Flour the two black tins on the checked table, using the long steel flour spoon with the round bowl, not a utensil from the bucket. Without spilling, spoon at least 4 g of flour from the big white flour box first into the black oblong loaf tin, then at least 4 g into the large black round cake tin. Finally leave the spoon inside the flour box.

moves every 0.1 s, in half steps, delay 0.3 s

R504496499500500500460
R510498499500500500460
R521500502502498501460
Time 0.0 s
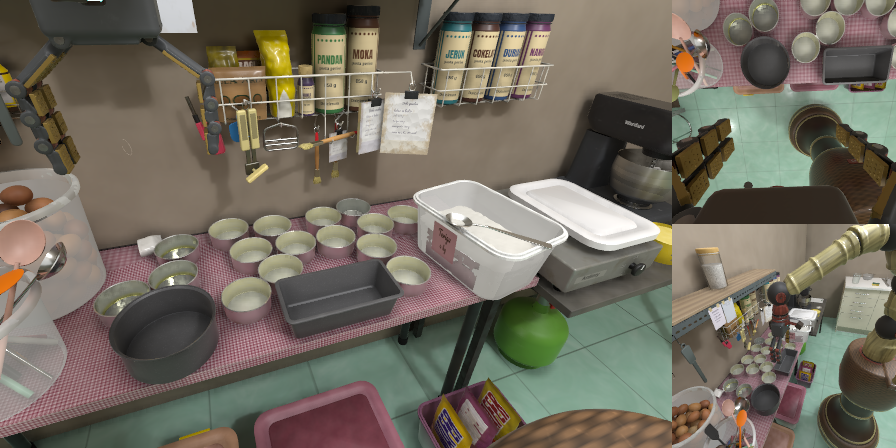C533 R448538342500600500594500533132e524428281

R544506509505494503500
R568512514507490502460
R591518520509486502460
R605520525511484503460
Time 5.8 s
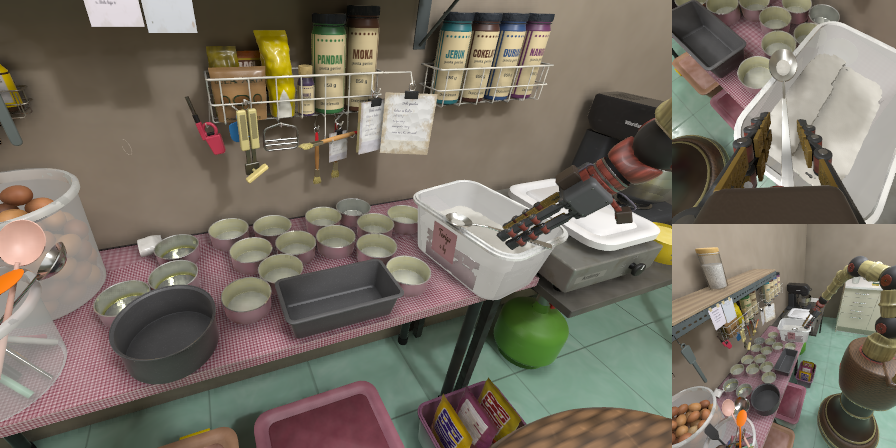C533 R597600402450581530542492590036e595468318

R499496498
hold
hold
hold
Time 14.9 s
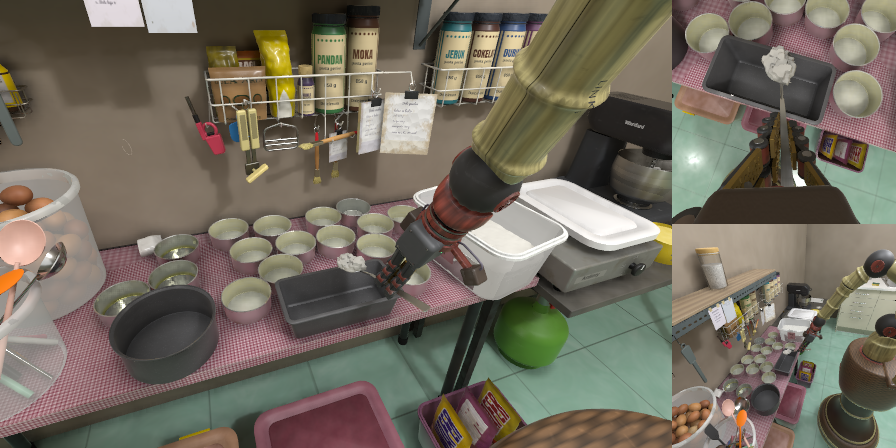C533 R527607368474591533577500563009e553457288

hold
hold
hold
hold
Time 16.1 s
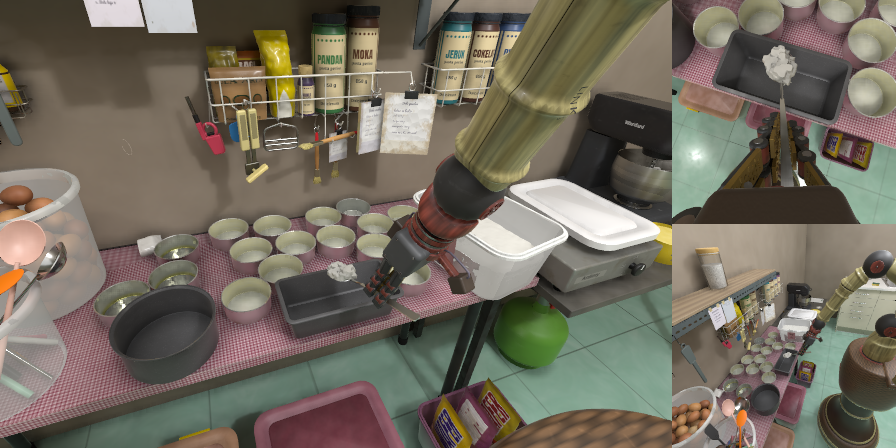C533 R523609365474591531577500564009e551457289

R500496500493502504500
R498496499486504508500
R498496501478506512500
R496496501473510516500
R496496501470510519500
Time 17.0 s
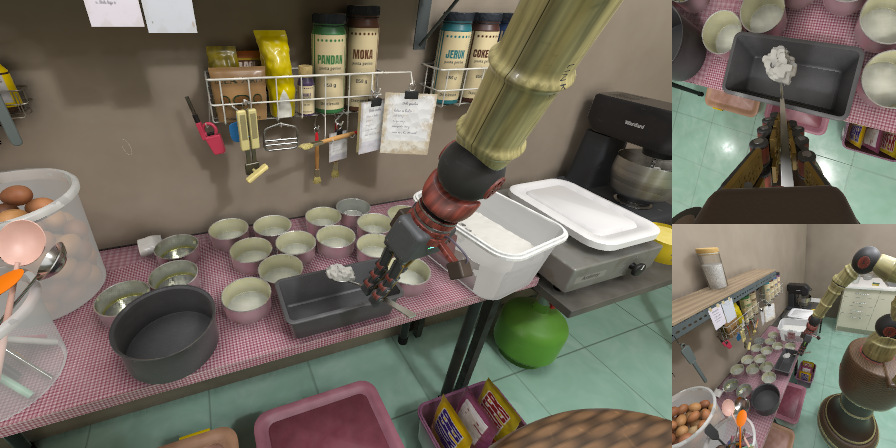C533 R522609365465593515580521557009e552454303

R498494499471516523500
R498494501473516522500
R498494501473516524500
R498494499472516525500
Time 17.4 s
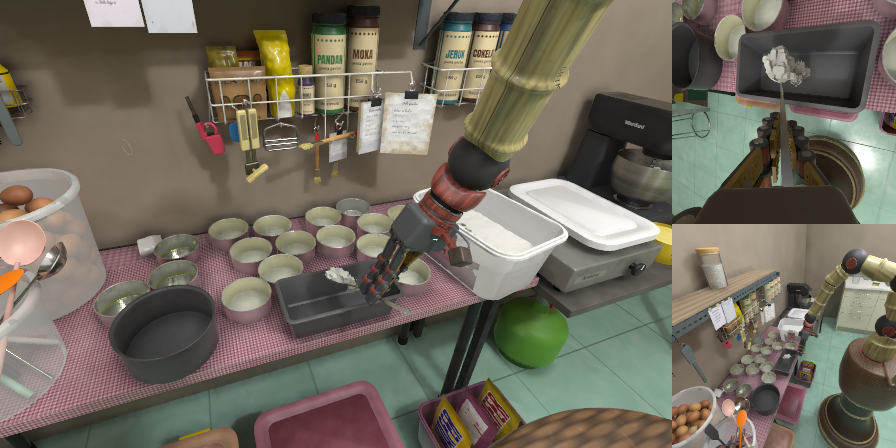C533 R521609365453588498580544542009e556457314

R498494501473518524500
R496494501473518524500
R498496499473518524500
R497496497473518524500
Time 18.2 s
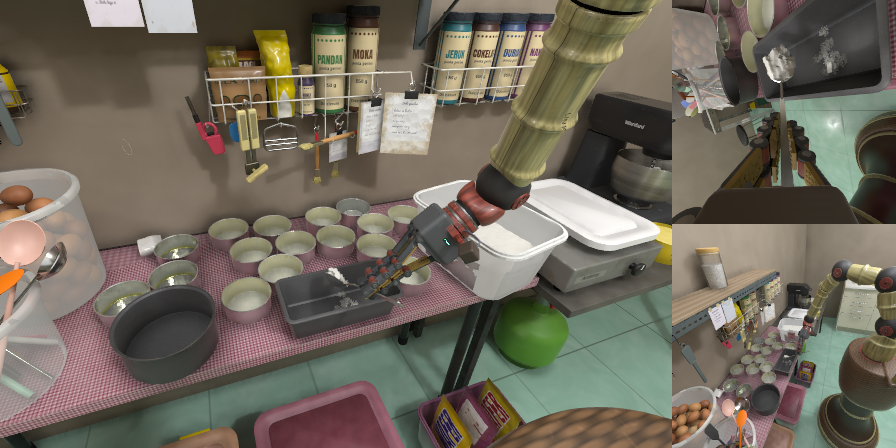C533 R520608366426566483566575503009e567471330

R495496497478522525500
R495496495477522523500
R495496495477522523500
R495496497475522523500
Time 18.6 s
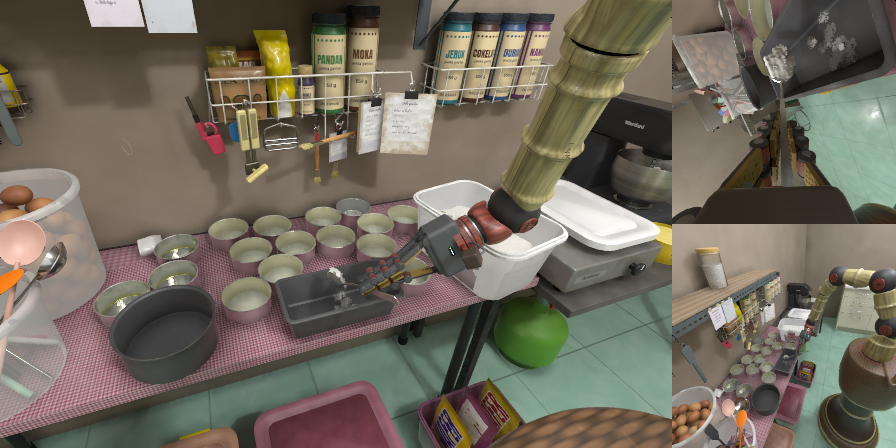C533 R519607366413547484550584478009e572479335

R495498497477524523500
R495496497477524523500
R492496494480524524500
R492496494479524522500
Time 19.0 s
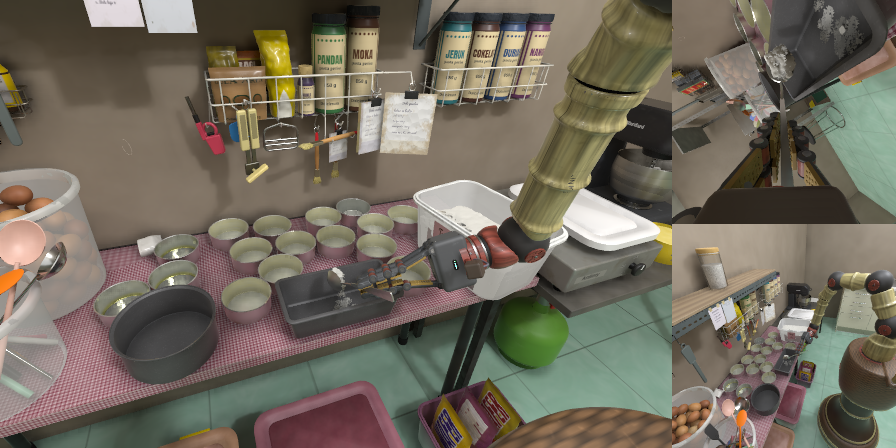C533 R518607366405530492531585458009e576488338

R493498496481522520500
R495496497484520517500
R496496495489514513500
R497496497494510508500
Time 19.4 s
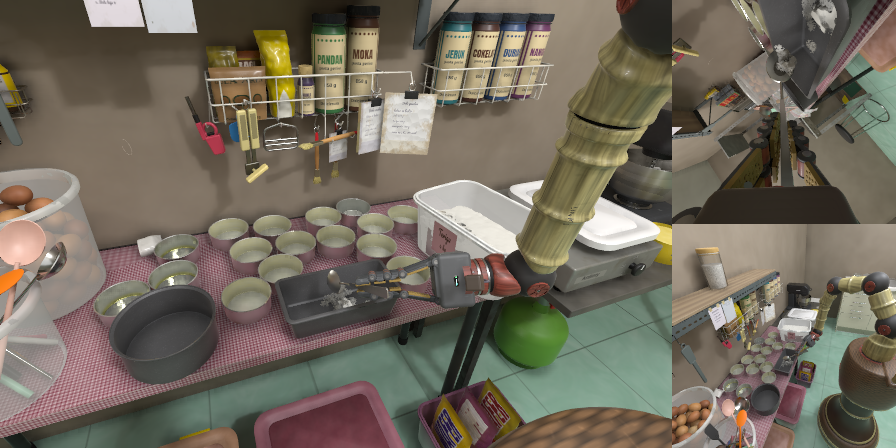C533 R517607365401514505509581442009e580496339

Re502510514
hold
hold
hold
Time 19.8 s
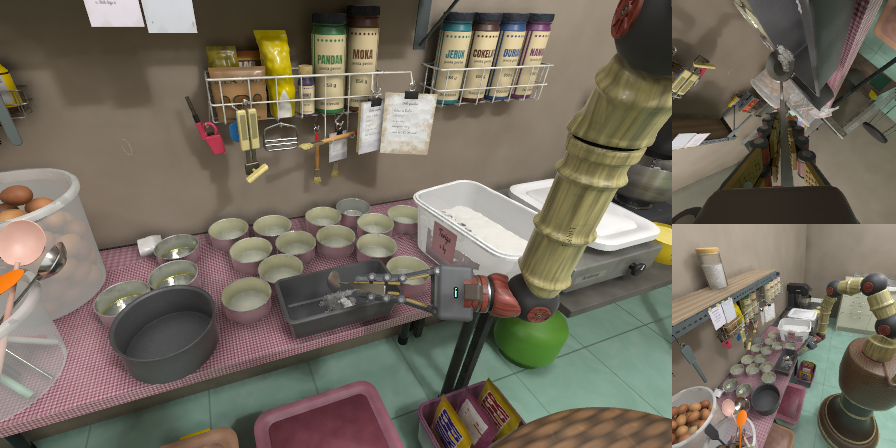C533 R517607365401505515494576435009e581500340

R499496496
hold
hold
R496498495
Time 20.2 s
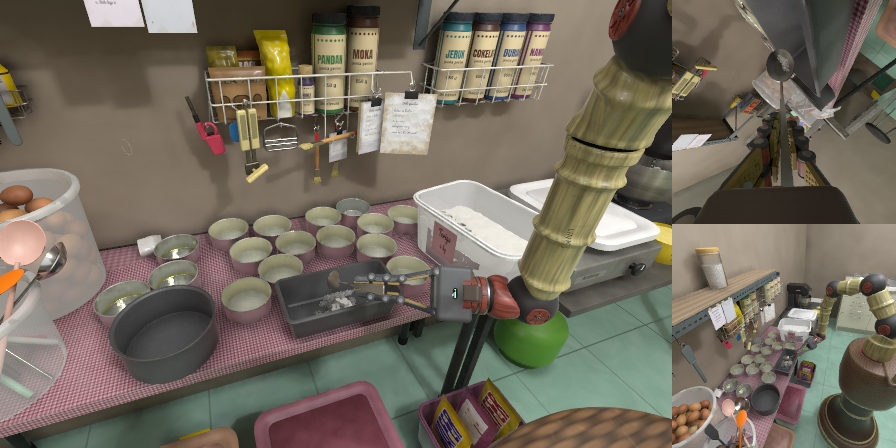C533 R516607365401505515494575435009e581500340

hold
hold
hold
hold
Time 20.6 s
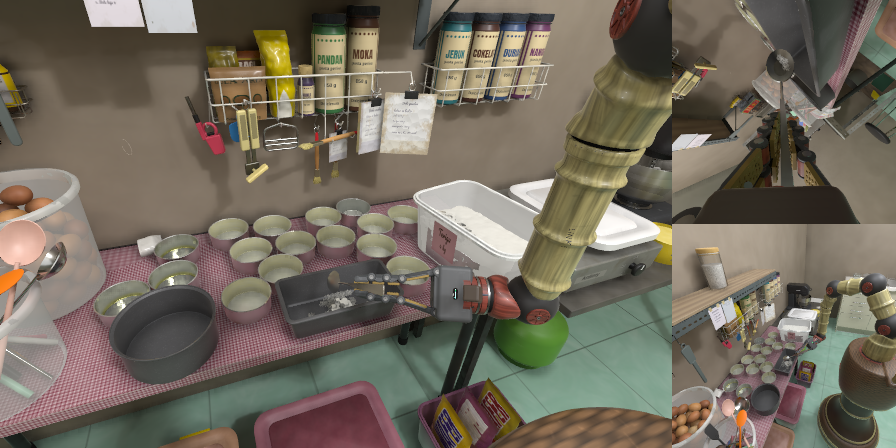C533 R516607365401505515494575435009e581500340

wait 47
R499494498501498498500
R502490499503494495500
R505482503507490488500
R507478504509484481500
R508472506511480474500
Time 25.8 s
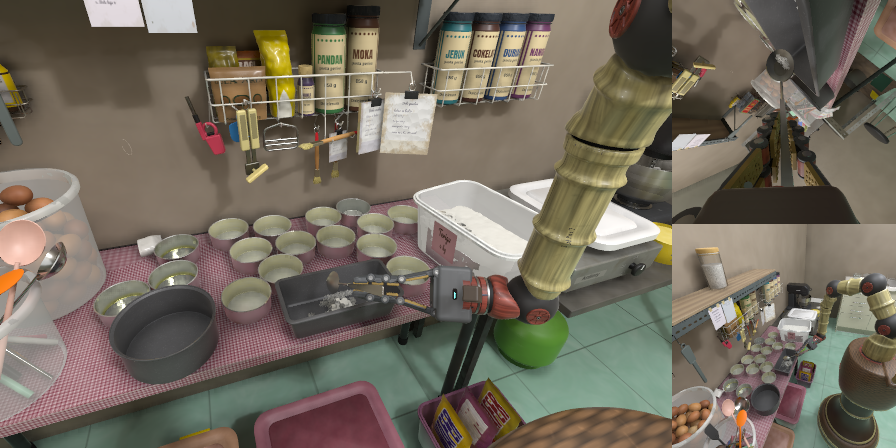C533 R516607365401506514495576435009e581500340

R508470506513476472500
R508468508515476471500
R510468507515476471500
R510468507517476470500
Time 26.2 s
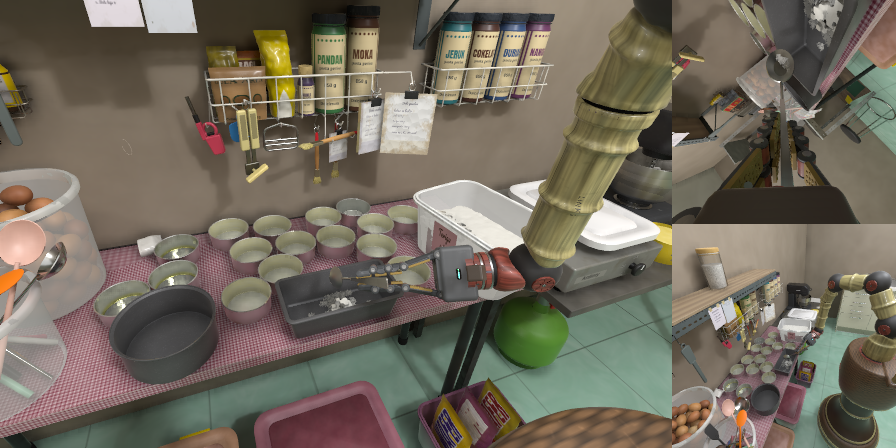C533 R518603366402520504513579440009e580490338

R515466508516476469500
R524464512514476469500
R536460519512474470500
R556456530513474472500
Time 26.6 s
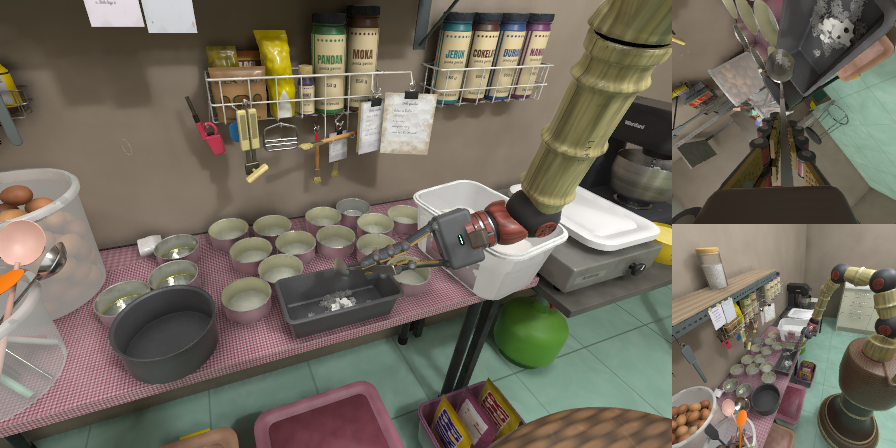C533 R520597368409540492539579453009e575475334

R571454538513474472500
R582450541512476470500
R587450542514474469500
R589448544514474469500
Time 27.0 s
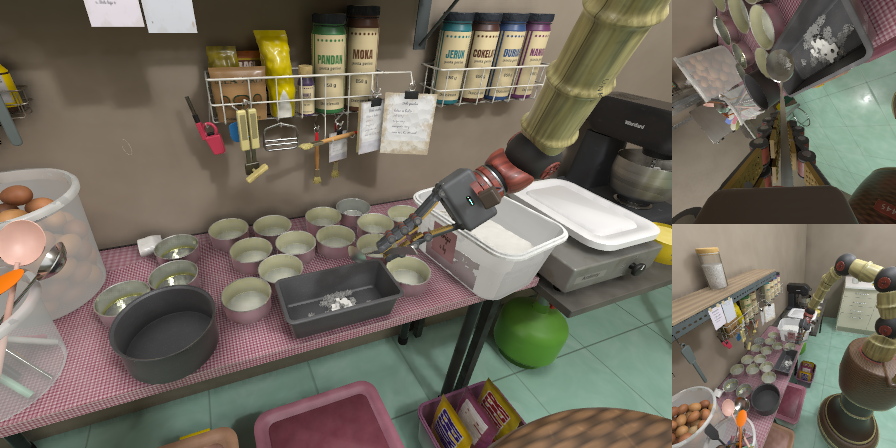C533 R529589373421559481561573469009e572463328

R589450544512474470500
R590456546510476470500
R591466545511476472500
R598478545511476474500
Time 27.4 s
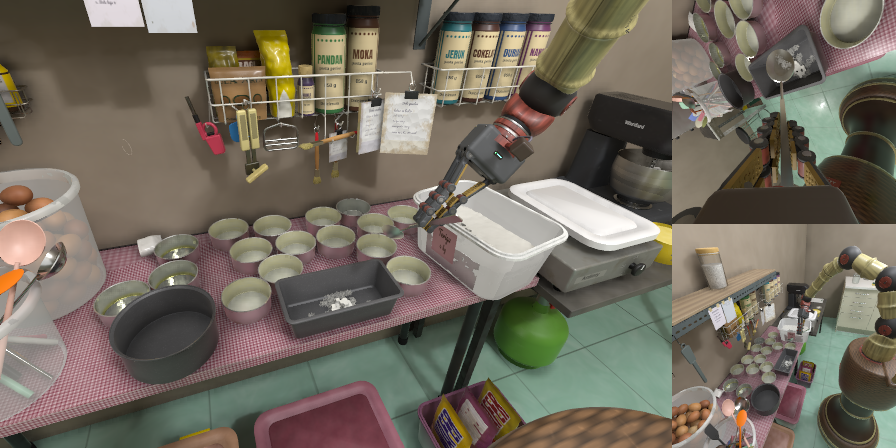C533 R547580382439576476579560487009e573455325

R602488546511476474500
R605496550511478474500
R605504550511478474500
R607506549511478474500
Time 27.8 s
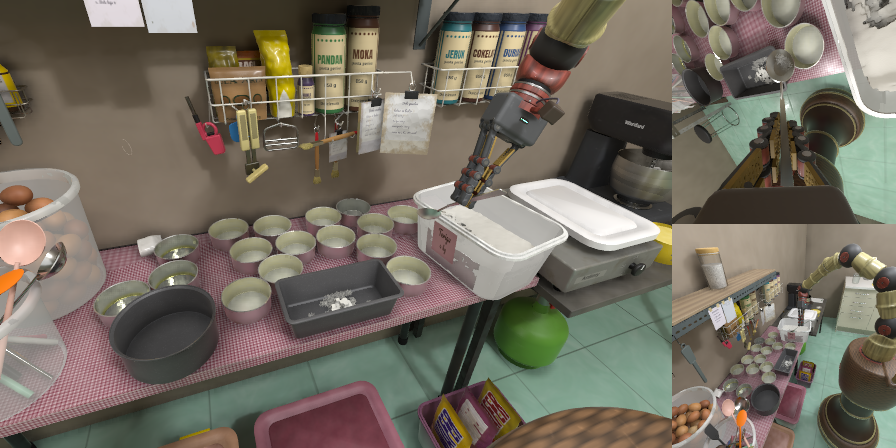C533 R566574392459587473590544506009e574453325

R607506547511478474500
R605508548512478476500
R599516543512478476500
R585532537512480476500
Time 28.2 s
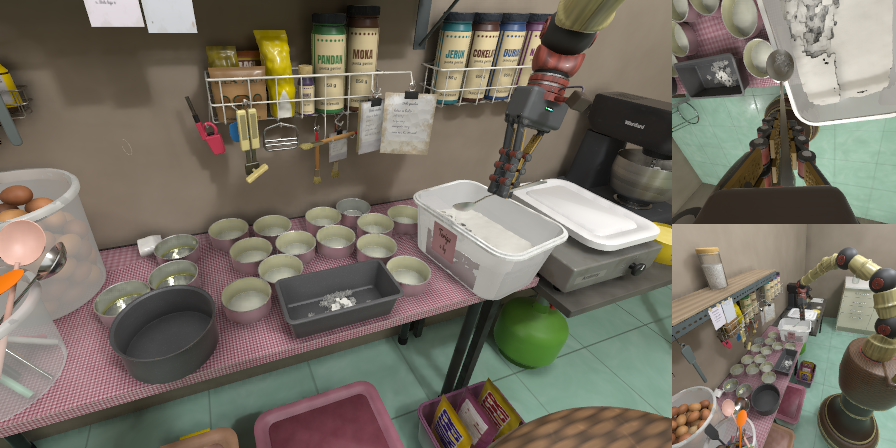C533 R587574402479595475594527522009e578457330

R568548529513480478500
R544562517510484483500
R527564509508486485500
R513552503506490490500
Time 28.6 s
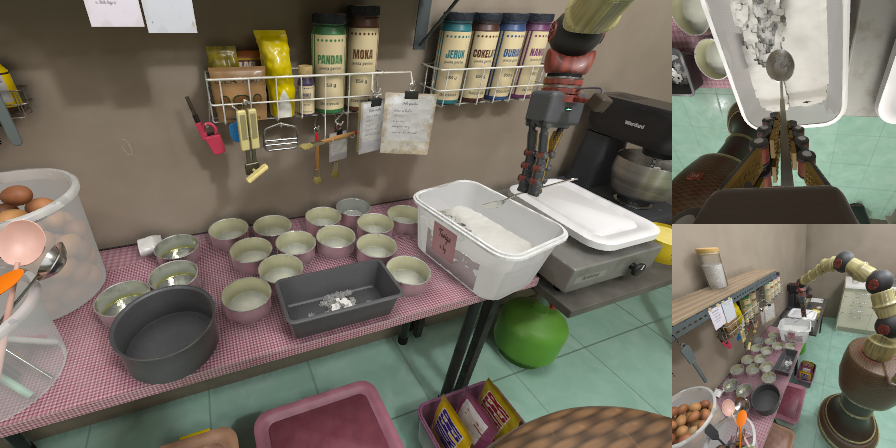C533 R606579411497598481592510537009e581461334

R506536498504494493500
R503516497
hold
hold
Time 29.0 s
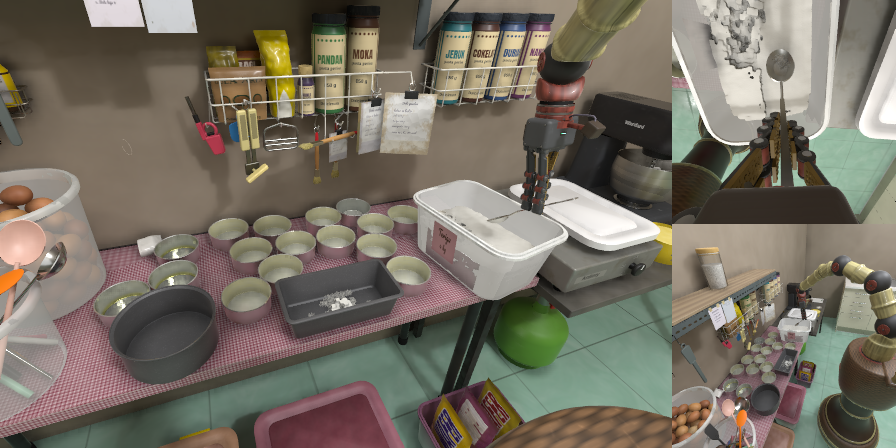C533 R612590414507599486589500545009e582467337

hold
hold
hold
hold
hold
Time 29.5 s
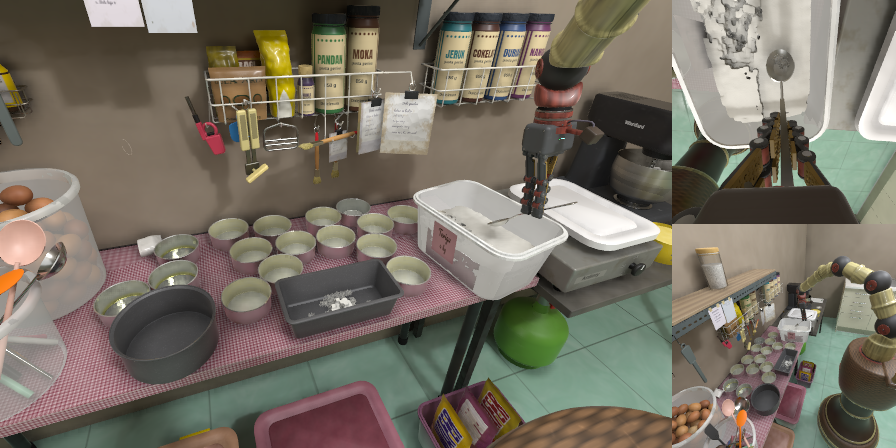C533 R612592414509599487589498546009e582467337

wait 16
R498502501
R495510504
R492524508
R491534513
R488544516502500501500
R486548518
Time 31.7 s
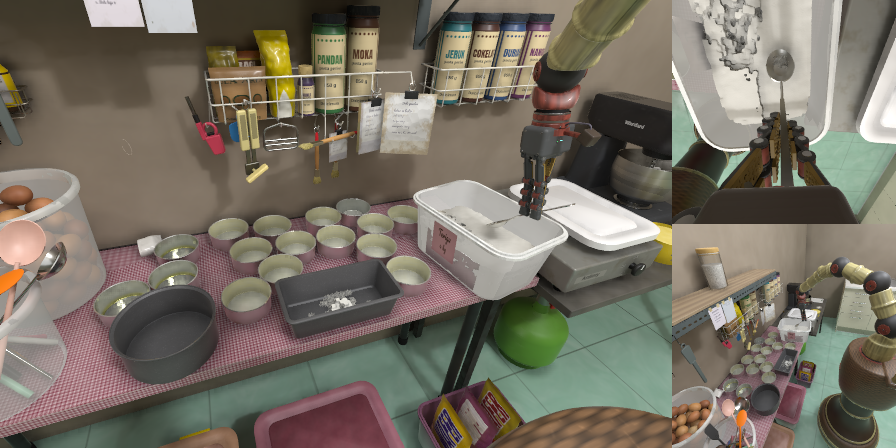C533 R612594414509599486589499545009e582469338

R485548521504500501500
R485546521505500503500
R484538523509500504500
R484530525512500505500
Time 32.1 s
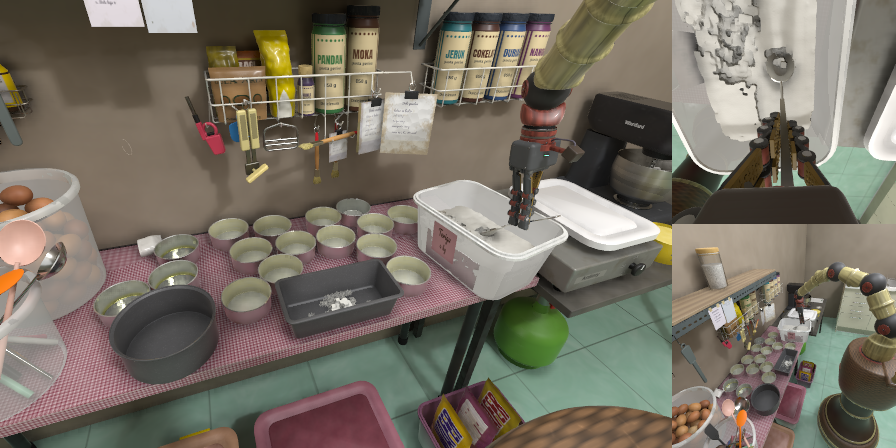C533 R610604418508599487589499545009e582475342

R484520523514500506500
R483514521517500510500
R488504518525500514500
R491500511530500517500
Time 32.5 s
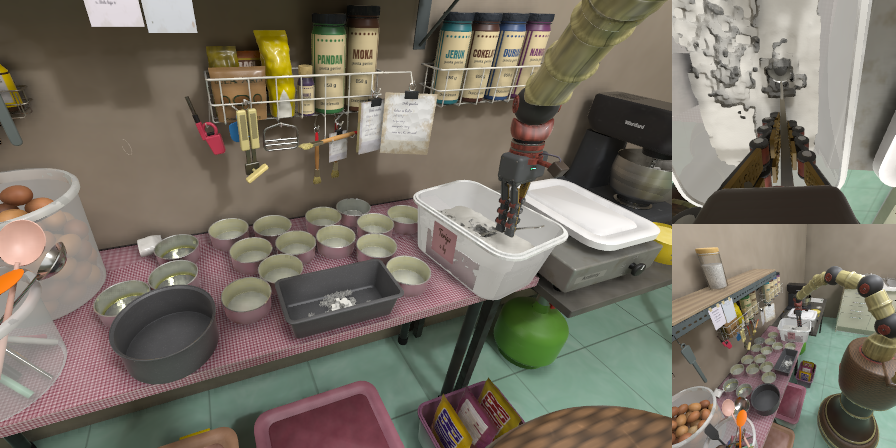C533 R607611424505600493589499545009e582481345

R495492504534500518500
R497486497534498519500
R500482494537498521500
R503480489535500521500
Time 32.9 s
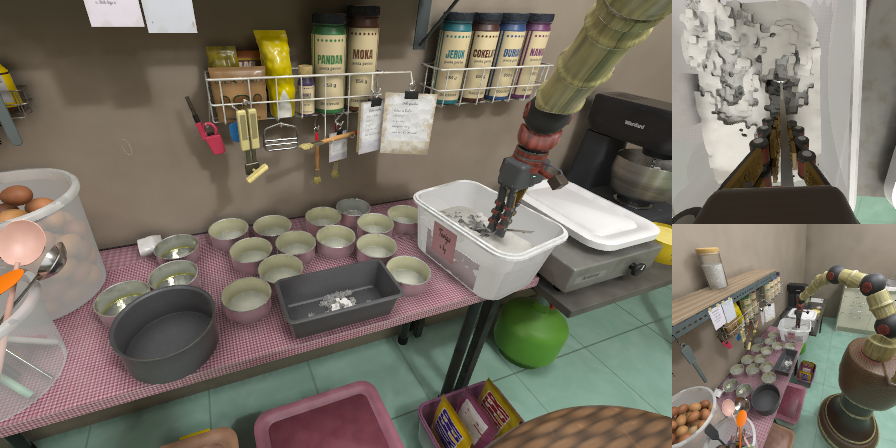C533 R605614427497600507589499545009e584479342

R500472485532500518500
R495458483527500515500
R489442476520500511500
R484432471512500507500
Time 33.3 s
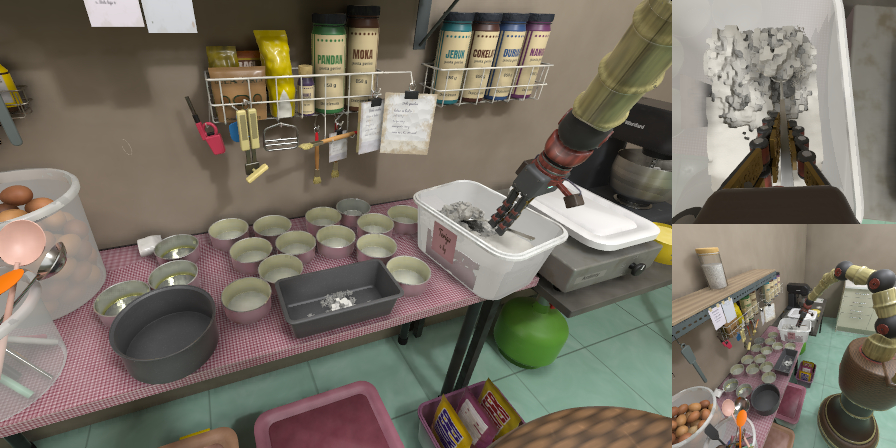C533 R605611426483593533589500545009e588474334

R481432470507500504500
R480438474
R486454481
R490468488501498502500
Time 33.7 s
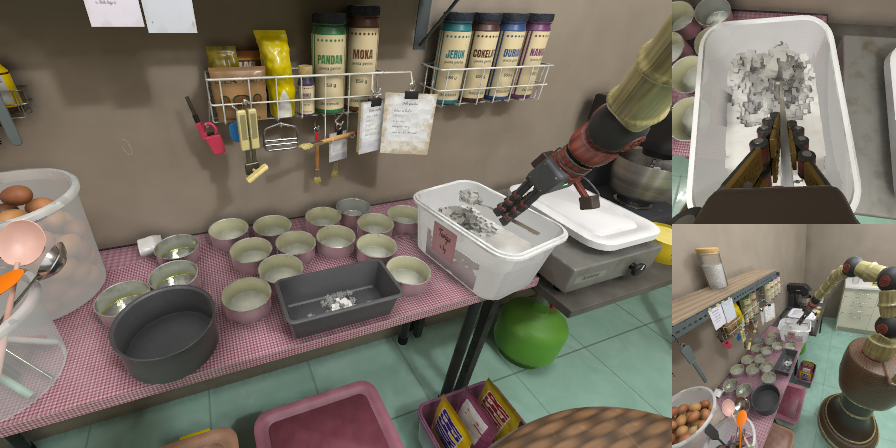C533 R603600422478587545589500545009e588468323

hold
hold
R499496496
hold
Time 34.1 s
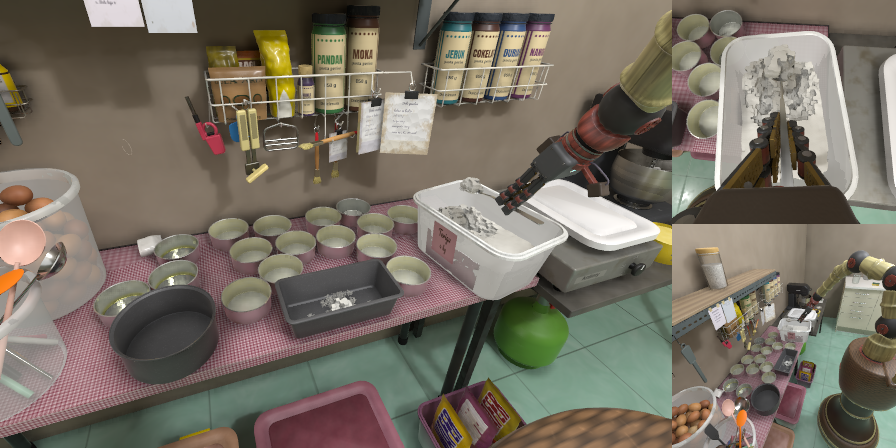C533 R601592418476586545589500545009e586461317

hold
hold
R490496493
R478496487
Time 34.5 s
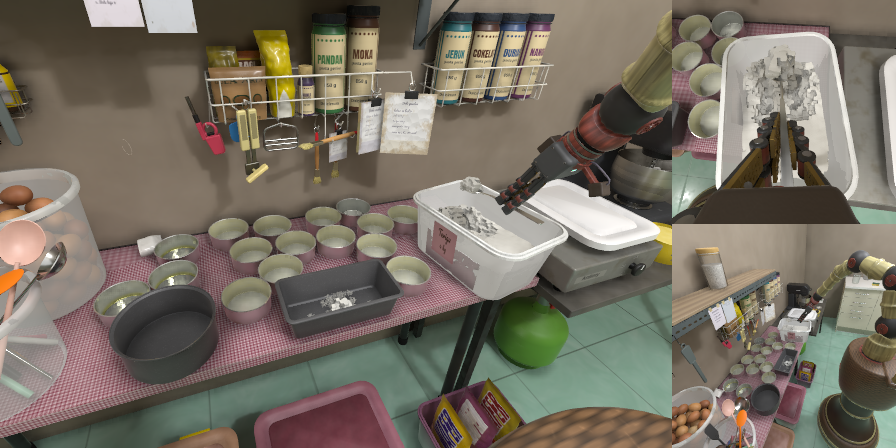C533 R601592418476586545589501546009e586461316

R459496478
R442492470500502500500
R422494457498502499500
R406494452498500499500
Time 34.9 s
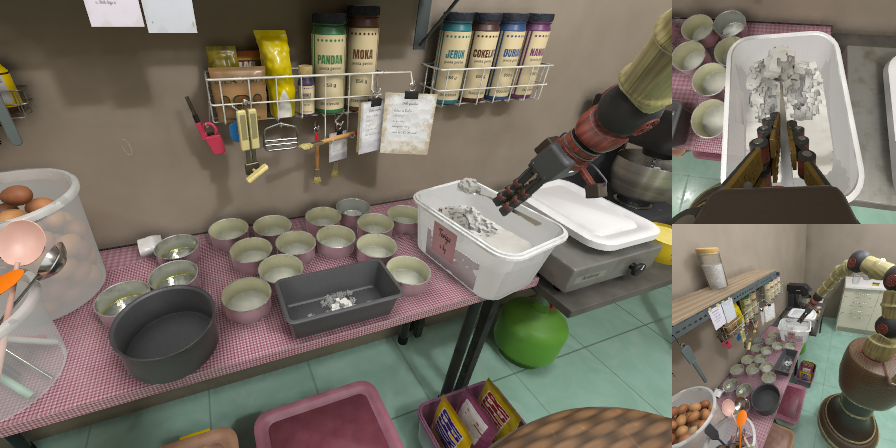C533 R598592417476586545589500546009e585460316

R396496446
R393494445498498501500
R393496445
R393496445498498501500
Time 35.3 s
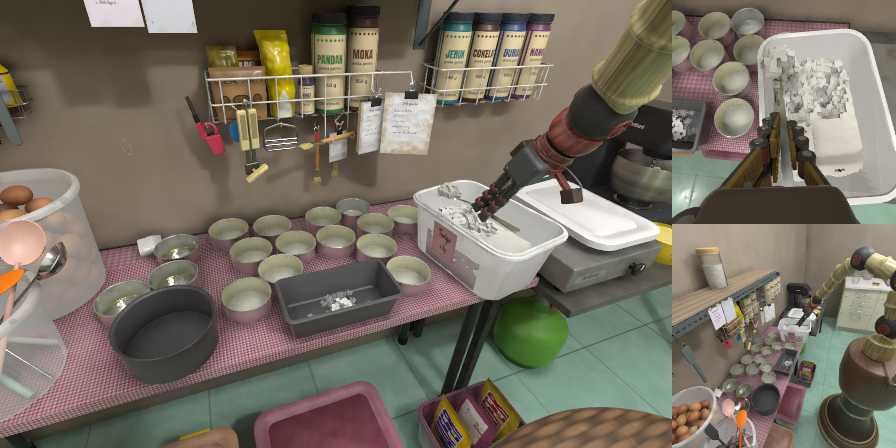C533 R581592409478587545589500545009e577456310

R396500446498494501500
R400500447498490501500
R403504450498486501500
R406504453498484501500e467498486
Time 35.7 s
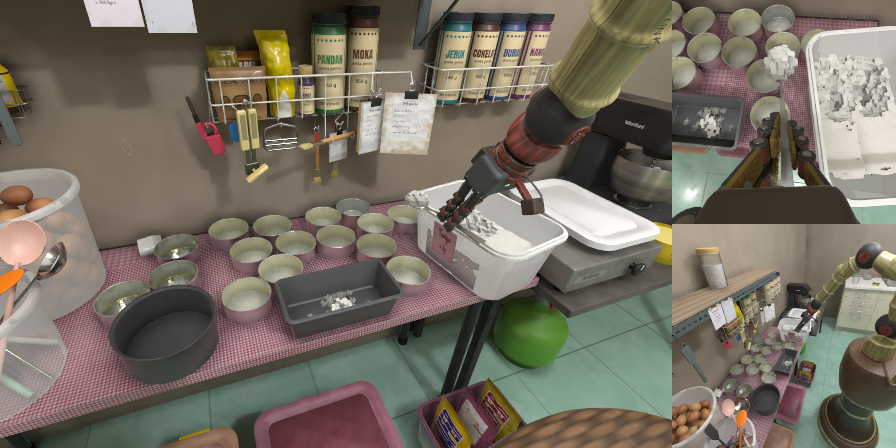C533 R560592398478587544589500545009e566452302

R409508455498480501500e471500493
R412508458499478502500e474504495
R413510458499476502500e474506497
R412510458501476502500e472508497
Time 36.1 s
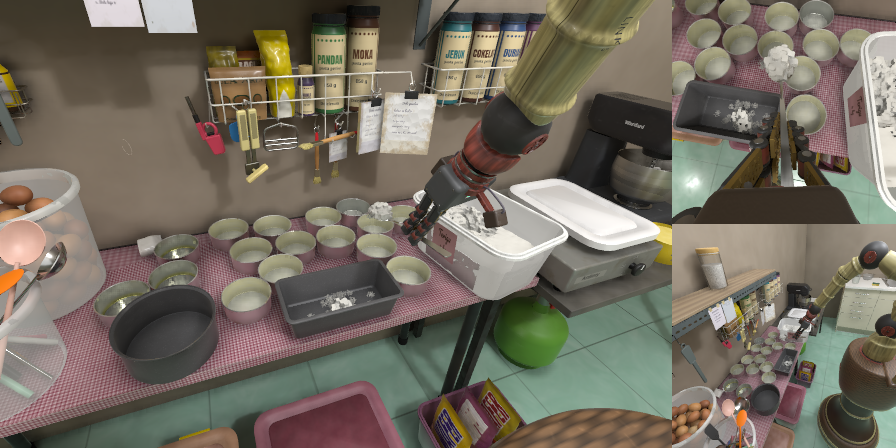C533 R540593389475588540584500553009e559450296

R410508461500476500500
R410510461498476501500
R410508461498476501500
R410510461501476502500
